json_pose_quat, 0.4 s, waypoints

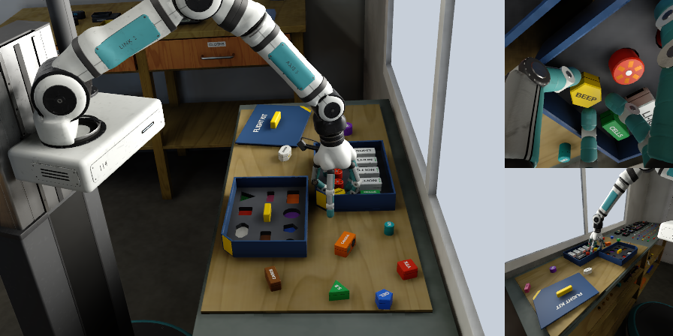R 580 334 848, 11 5 -99, 94 33 12, 38, tips 0 -27 146, 92 -30 144, 16 21 147, -16 22 146, -92 -30 144. Base. Camera 927 -915 1708, -37 78 -52, 92 38 -8
{"arm": {"position": [0.580, 0.334, 0.848], "rotation": [0.030, 0.577, 0.815, 0.050], "gripper": 0.038, "thumb": [0.000, -0.027, 0.146], "index": [0.092, -0.030, 0.144], "middle": [0.016, 0.021, 0.147], "ring": [-0.016, 0.022, 0.146], "little": [-0.092, -0.030, 0.144]}, "base": [0.000, 0.000, 0.000]}

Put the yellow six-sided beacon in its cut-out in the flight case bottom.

{"arm": {"position": [0.578, 0.332, 0.866], "gripper": 0.039, "ring": [-0.017, 0.022, 0.146], "little": [-0.092, -0.030, 0.145]}}
